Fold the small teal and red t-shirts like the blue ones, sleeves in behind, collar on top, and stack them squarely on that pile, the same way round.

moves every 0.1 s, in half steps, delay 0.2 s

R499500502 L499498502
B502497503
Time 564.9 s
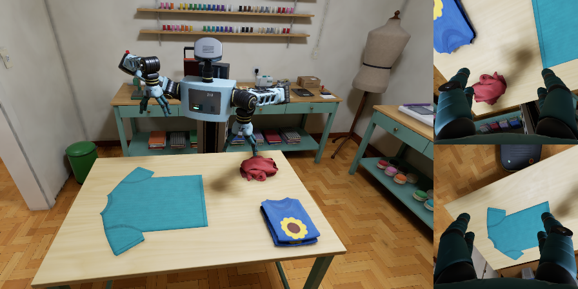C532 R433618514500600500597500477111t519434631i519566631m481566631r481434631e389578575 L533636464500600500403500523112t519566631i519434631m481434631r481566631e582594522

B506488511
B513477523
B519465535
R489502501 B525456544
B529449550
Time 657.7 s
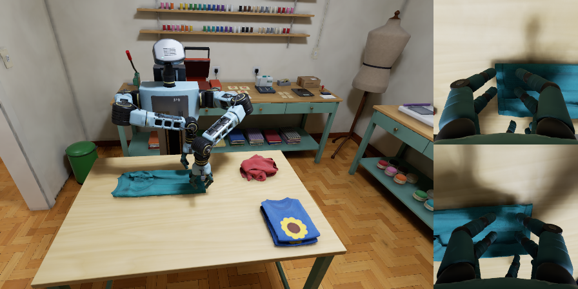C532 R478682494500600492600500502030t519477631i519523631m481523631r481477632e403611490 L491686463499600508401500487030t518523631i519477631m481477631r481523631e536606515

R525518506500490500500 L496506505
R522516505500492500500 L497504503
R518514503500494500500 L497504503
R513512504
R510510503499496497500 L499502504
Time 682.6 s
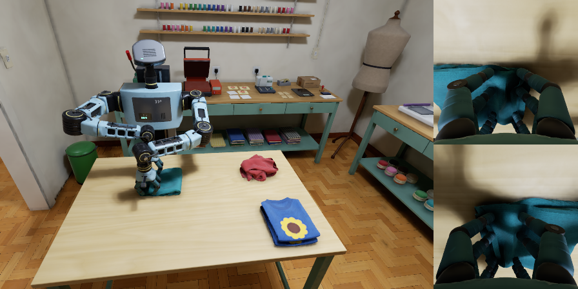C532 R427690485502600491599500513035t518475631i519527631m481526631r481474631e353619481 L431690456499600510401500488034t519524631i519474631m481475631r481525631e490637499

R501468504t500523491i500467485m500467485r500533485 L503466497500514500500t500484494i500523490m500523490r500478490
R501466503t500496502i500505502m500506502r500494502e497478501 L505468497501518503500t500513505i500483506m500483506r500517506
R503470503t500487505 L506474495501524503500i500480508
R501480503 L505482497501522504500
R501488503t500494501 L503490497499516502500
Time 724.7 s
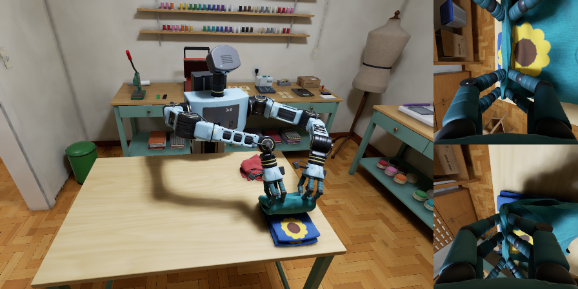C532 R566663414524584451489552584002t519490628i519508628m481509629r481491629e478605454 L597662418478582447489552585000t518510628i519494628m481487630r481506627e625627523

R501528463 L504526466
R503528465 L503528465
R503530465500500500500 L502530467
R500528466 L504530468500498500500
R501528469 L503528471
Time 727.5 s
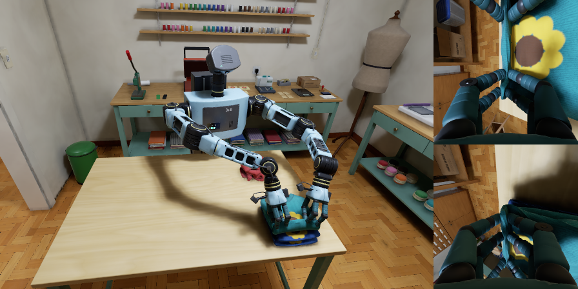C532 R568676399524584452489552585002t519490628i519508628m481509629r481491629e485617456 L599676403477582447489552585000t518510628i519494628m481487630r481506627e614633509

R499506491 L499504491
R497506491502498501500 L498504493502500501500
R496504492503500499500i500469479m500468478r500532478 L498504493m500535476r500471480
Rt500514494i500477487m500476486r500524486 L499502496t501485493i500522487m500527485r500480488
R497498497t500501500i500496498m500495497r500506497 L499498496t501499499i500503498m500509496r500498499
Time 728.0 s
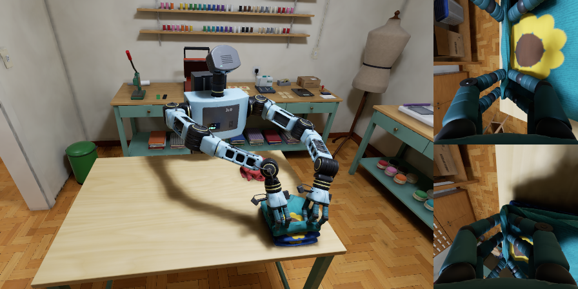C532 R569677397523585453489551585002t519490628i519508628m481509629r481491629e487619457 L599677401478583448489551586000t518510628i519494628m481487630r481506627e613633507

R497496497t500491503i500510503m500509502r500491502 L499496497t501509503i500488503m500495501r500513504
R497494495t500490503i500513503m500512503r500489503 L499494496498500499500t501511503i500486503m500492501r500515504
R497494495498498499500t500490502i500513502m500512502r500488502 L499494496t500511502i500485503m500491501r500515503
R499494496t500496501i500508501m500507501r500493501 L499494496t500505501i500492502m500494501r500509502
R499494496498500499500i500502500m500502500r500498500 L497492495498500499500t500501500i500498501m500498501r500503501
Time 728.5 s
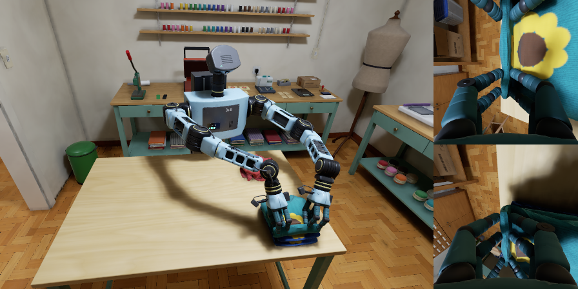C532 R569677396524585453489550586015t519483631i519514630m481514630r481485630e488620457 L600677400477583449489550586014t519516631i519486630m481484630r481514630e611632505

R499494497498500499500t500501500 L497492495t500499500
R497494497r500501500 Li500501500m500501500r500499500
R497494497498500499500 L499496497498500499500
R497496495496500499500 L497496497
R498498493 L498496493496500499500
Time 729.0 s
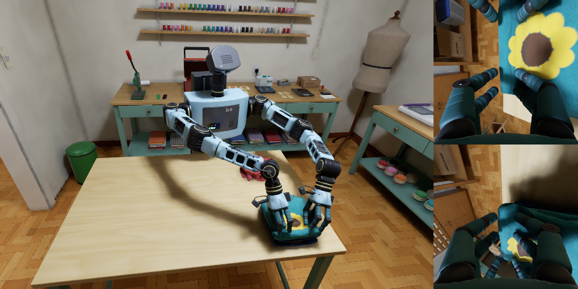C532 R569676394524585453489551585025t519479631i519521631m481521631r481479631e489620457 L600676399477582448489551585025t519521631i519480632m481479632r481521632e610632504

R497498489492500500500 L499496489492500498500
R498496485490500499500 L501494484490500499500
R499492483490500499500 L500492481490500499500
R499490483490500499500 L499490483490500499500
R498488487492500500500 L498488487492500498500
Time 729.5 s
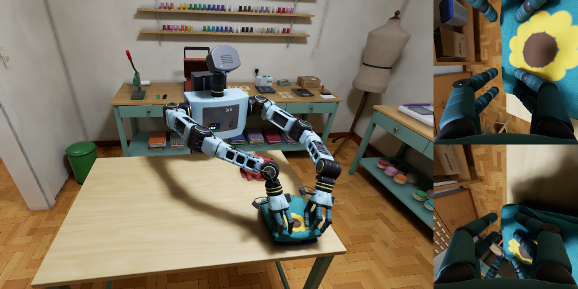C532 R569676392524583449489554583025t519479631i519521631m481521631r481480631e489620458 L600675396478580445489554583025t519521631i519480632m481480631r481521632e609632504

R499486491494500498500 L500486492494500498500
R497482497 L499482497e495488494
R496476501 L497478501
R494470505 L496472505
R495466509 L497466510
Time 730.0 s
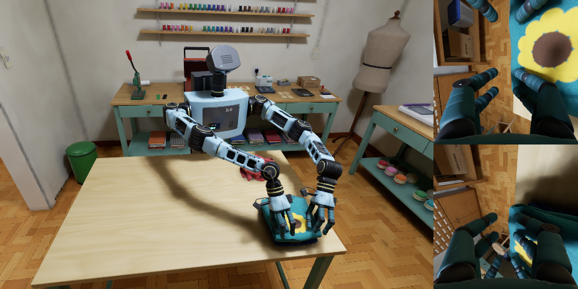C532 R570674389525580445489558581025t519479631i519521631m481521631r481480631e490620458 L601673393478578441490558581025t519521631i519480632m481480631r481521632e608632503

R496462513 L496460511
R496462513502500501500 L496460513502500501500
R494466513e499476502 L496466513
R494476511e501482503 L494474511
R496484507
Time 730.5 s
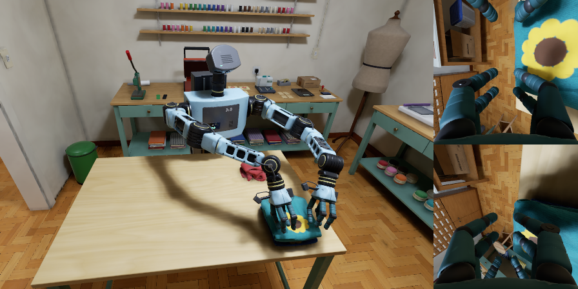C532 R569667390525580445489558581025t519479631i519521631m481521631r481480631e488616458 L600666394478578441490558581025t519521631i519480632m481480631r481521632e610629504

hold
hold
hold
hold
hold
